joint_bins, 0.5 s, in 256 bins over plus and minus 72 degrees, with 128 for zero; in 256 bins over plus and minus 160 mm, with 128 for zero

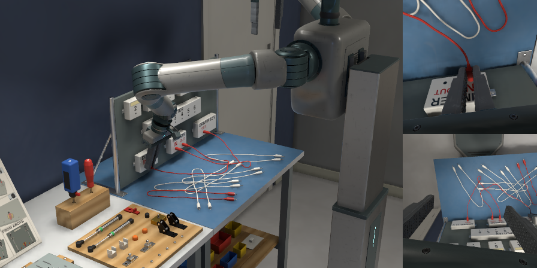R joints 118 29 -67 126 -48 102 -63, 340 -105 1467, 1 0 -100, 18 98 0, 128. L joints 89 45 -124 108 55 -52 81, 614 285 978, 32 1 -95, -2 100 1, 12. Torso joints 923. Base. Camera -655 1761 1909, 53 -76 -38, -82 -57 -1

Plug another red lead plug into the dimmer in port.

128 128 128 128 128 128 129 255 128 128 128 129 128 127 128 1 128 128 128 128
